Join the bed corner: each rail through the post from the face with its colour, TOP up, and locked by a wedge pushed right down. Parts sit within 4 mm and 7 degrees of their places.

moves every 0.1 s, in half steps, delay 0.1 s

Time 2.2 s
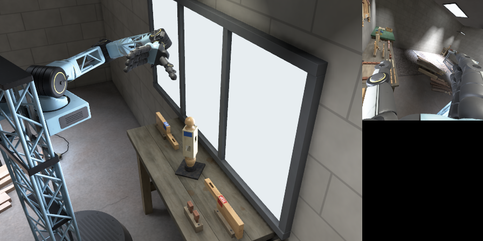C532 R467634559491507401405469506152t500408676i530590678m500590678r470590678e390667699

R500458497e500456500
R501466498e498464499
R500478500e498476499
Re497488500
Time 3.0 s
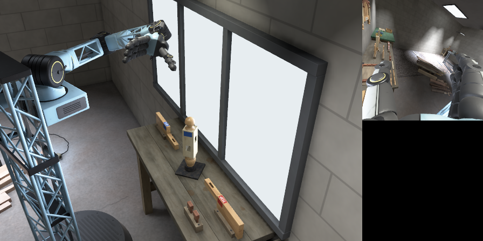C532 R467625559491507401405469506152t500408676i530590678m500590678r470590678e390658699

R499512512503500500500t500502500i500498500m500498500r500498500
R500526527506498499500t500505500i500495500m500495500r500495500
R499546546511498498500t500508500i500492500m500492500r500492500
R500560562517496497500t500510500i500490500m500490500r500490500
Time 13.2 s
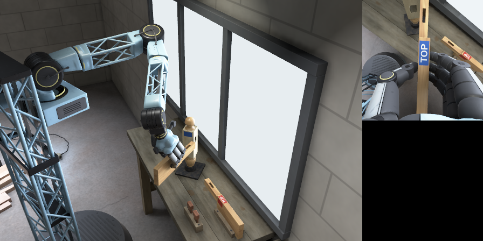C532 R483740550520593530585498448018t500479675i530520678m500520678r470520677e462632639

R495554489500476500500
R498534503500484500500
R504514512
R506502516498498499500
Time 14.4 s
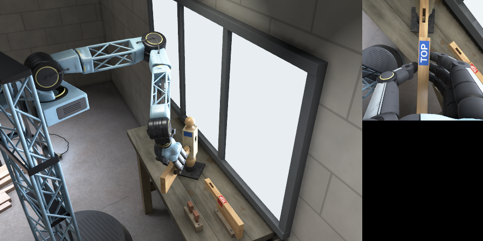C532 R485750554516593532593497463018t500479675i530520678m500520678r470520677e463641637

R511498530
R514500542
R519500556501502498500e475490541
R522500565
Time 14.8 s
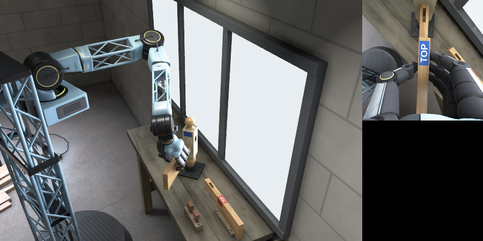C532 R488750561516593532593497463018t500479675i530520677m500520678r470520677e460640642

R524500569
R526498567501500498500e469482547
R524500566e469490544
R524500566t500526488i500486495m500486495
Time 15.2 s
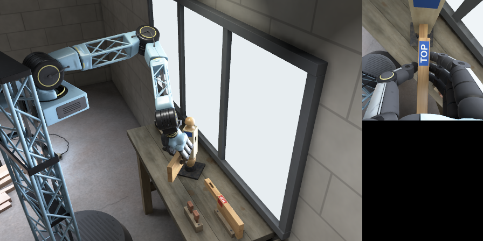C532 R492750573517593532592497462018t500479675i530520677m500520678r470520677e455637652

R522502562501500498500
R512498538
R507498517501502498500
R504500508
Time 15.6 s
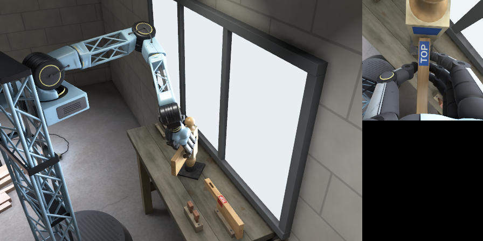C532 R496751584518593533592496461018t500479675i530520677m500520678r470520677e449635658

R500498503
hold
hold
Rt500485500i500509500m500509500r500510501
Rt500485499i500508498m500508498r500515502
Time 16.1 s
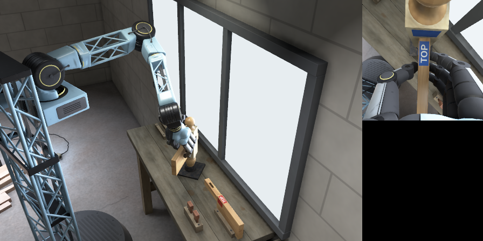C532 R496751584518593533592496461018t500479675i530520677m500520678r470520677e449634659

Rt500486498r500517503
R500502500t500489500i500510500m500509500r500516502
Rt500498502i500513502m500505502r500514501
Rt500501502i500510502m500502502r500512499
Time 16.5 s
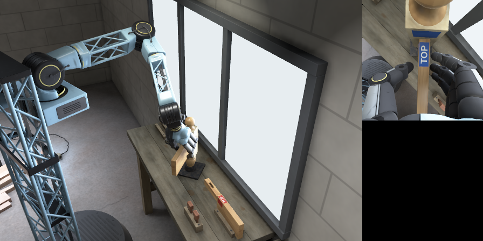C532 R496751584518593533592496461043t500464674i530531676m500530676r470539680e449634659

Rt500503502r500512499
Rt500503501r500512499
Rr500511498
Rr500507499
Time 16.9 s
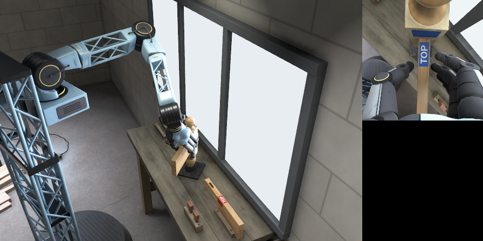C532 R497751584518593533592496461041t500467676i530538678m500531678r470553679e449634659

hold
hold
R500482500e494492508
R501462498e494482505
R503438490497496500500e494466501
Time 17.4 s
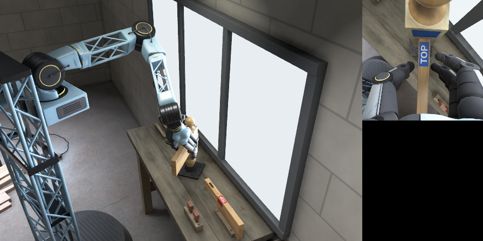C532 R496750584518593533592496461040t500467676i530538678m500531678r470558678e449634659

R507428473494490501500e501464491
R517438438489480502500e517484476
R522464407485472504500e536516457
R527486389480468503500e545536444
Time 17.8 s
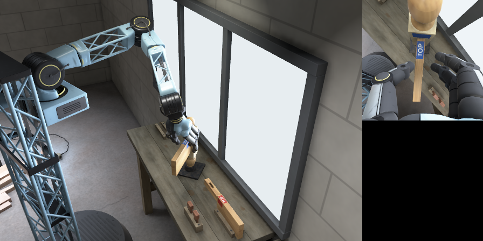C532 R498737578516594531594495468040t500467676i530538678m500531678r470558678e449628658

R527496387479466502500e543540443
R525508390477466501500e537550448
R521524395476466500500e529562459
R519546401473468496500
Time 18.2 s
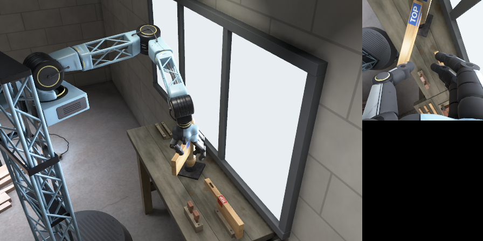C532 R503736555508598520599494492040t500467676i530538678m500531678r470558678e458636646

R516560406473470493500e515574472
R511574409473472493500e509584477
R508574410473474490500e505590476
R507576411472472487500e500588480
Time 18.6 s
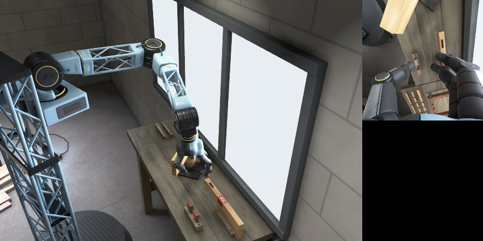C532 R506747535508600504599492515040t500467676i530538678m500531678r470558678e462651639

R504574412472472487500e496588478
R503572424475476487500e492586480
R503570441479482488500
R500558466487490491500
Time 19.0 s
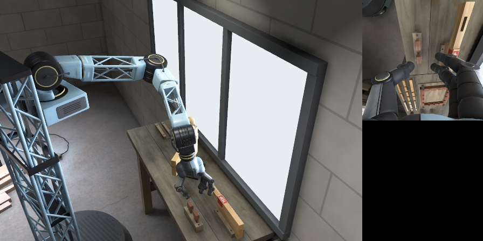C532 R508762517515598489593489535040t500467676i530538678m500531678r470558678e462668633

R499542487
R498522499
hold
hold
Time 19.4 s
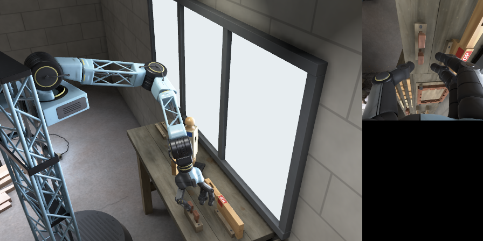C532 R508771513520597484591488539040t500467676i530538678m500531678r470558678e461676632

hold
R500500500
R500508500
R500520500e497514498
R500532500e495524494
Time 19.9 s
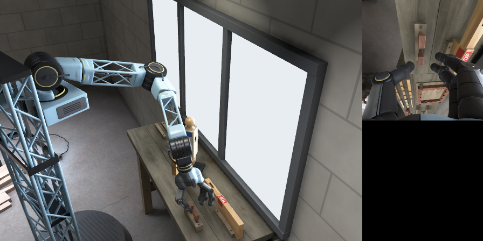C532 R508772513520597484591488539040t500467676i530538678m500531678r470558678e461676632

R501540498e495526494
R501540498e496524492
R498534499
R499520502
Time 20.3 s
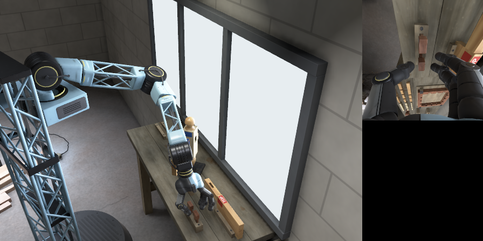C532 R508779513520597484591488539040t500467676i530538678m500531678r470558678e460681630

R500508500
hold
R500500500
hold
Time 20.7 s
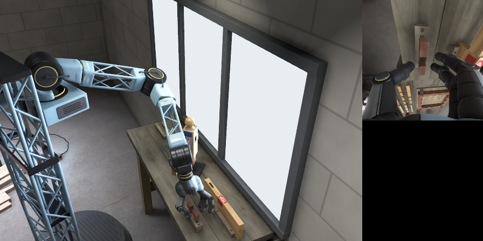C532 R508782513520597484591488539040t500467676i530538678m500531678r470558678e460682630

Rt500511500m500491500
Rt500514500m500484495
Rm500484495
Rm500484494
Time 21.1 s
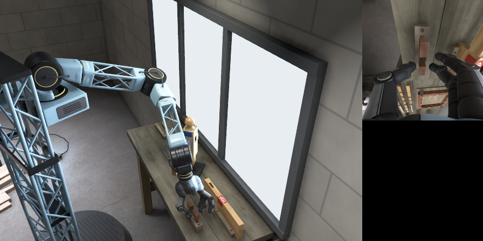C532 R508782513520597484591488539026t500474676i530538678m500523677r470558678e460682630

Rt500504500m500486495
Rt500506499m500485493
Rt500509498m500485493
Rt500513497m500485493
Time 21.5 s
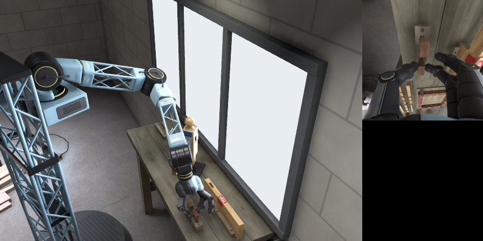C532 R508782513520597484591488539014t500477677i530538678m500514674r470558678e460682630

Rt500516495
Rt500518493
Rt500520492
hold
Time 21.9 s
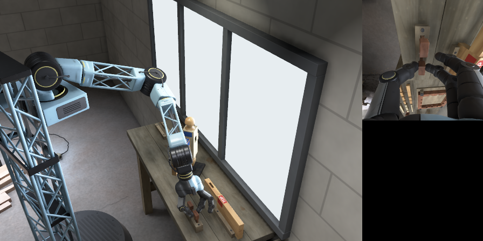C532 R508782513520597484591488539013t500480677i530538678m500515674r470558678e460682630

hold
R500482500
R500462500
R495434504e504466515
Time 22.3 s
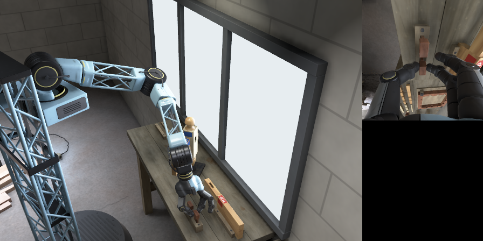C532 R508781513520597484591488539012t500482676i530538678m500517675r470558678e460682630

R486416510500502500500e501456526
R468404521500506500500e495448541
R454402534500508500500e489440553
R442404540502510501500e484440557
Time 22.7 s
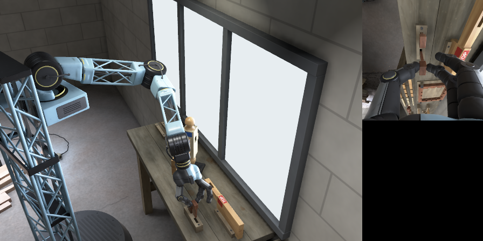C532 R505765515520597483592487538012t500482676i530538678m500518675r470558678e460673635

R441404541502510501500e481442555
R441406541500510503500e475442559
R445408547499510502500e471440558
R451410558499512502500e461436568
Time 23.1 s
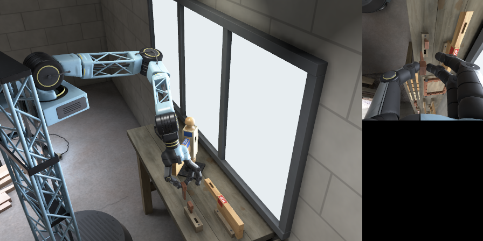C532 R493746523519597482594487532012t500482676i530538678m500518675r470558678e456661647

R457416570502514501500e452442574
R467424584502514501500e439442582
R475430593500514503500e429450582
R485438600500514503500e420454585
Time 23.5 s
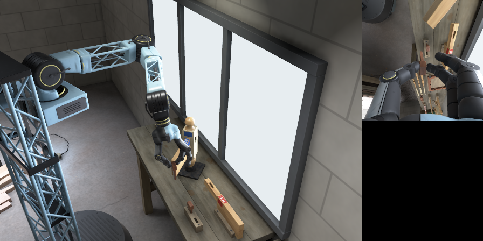C532 R484729536518597481596487523012t500482676i530538678m500518675r470558678e446649662

R492444605500514503500
R498452609500514500500
R502458612500514500500e403472574
R506462612500514500500e403484564
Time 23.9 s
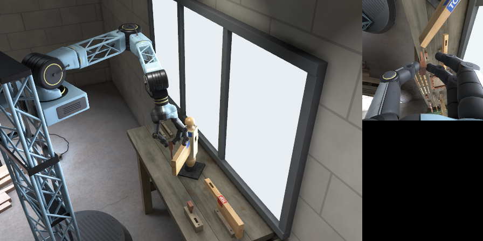C532 R482717557516597479598487514012t500482676i530538678m500518675r470558678e429640679

R510466613500514503500e408488557
R513472613500514503500e411490549
R518468613500514500500e415486543
R518476613502514501500e426496535
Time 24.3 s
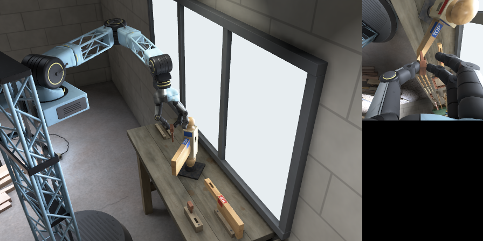C532 R484710580513597477599488504012t500482676i530538678m500518675r470558678e409637692

R521478616502514501500e433496528
R522484614502516501500e438502525
R525484616501516498500e443506521
R530490612501516498500e457512516
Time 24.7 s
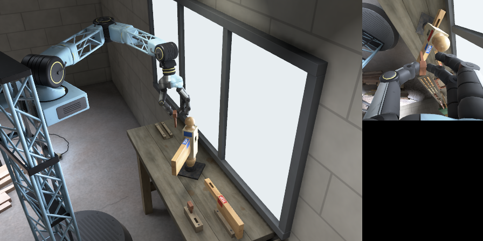C532 R488705603510597476599488494012t500482676i530538678m500518675r470558678e395637698

R537504607500518500500
R548528591502522501500e503522500
R559550569502524501500e530534492
R564574524503522500500e553546481
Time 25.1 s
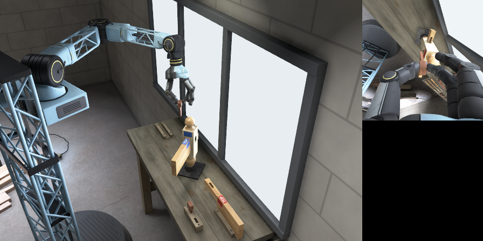C532 R495706625507596475597488480012t500482676i530538678m500518675r470558678e389640700

R563586484501518498500e565546475
R556590463501516498500e567546472
R546580466503512500500e560546471
R531562478503508500500
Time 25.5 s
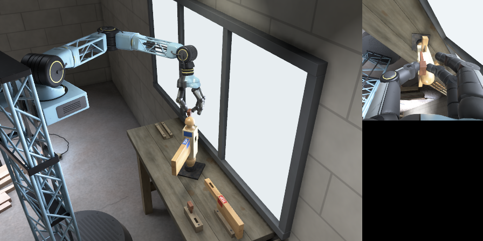C532 R507722626503596474594488467012t500482676i530538678m500518675r470558678e401650696

R516542484501504498500
R506532492
R501522498
R500514500
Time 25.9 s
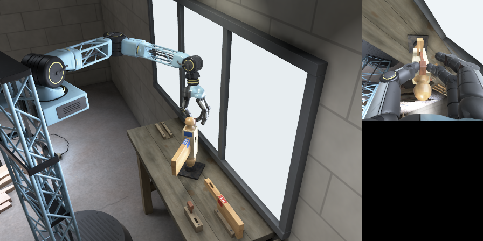C532 R512732623502597474592488463012t500482676i530538678m500518675r470558678e407655693

hold
hold
hold
R497502498
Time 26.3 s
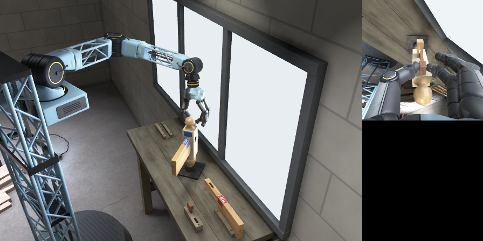C532 R512734623502597475592488463012t500482676i530538678m500518675r470558678e406656693

R495506494
R496508492
R496510492e497510500
R496510495e498516499
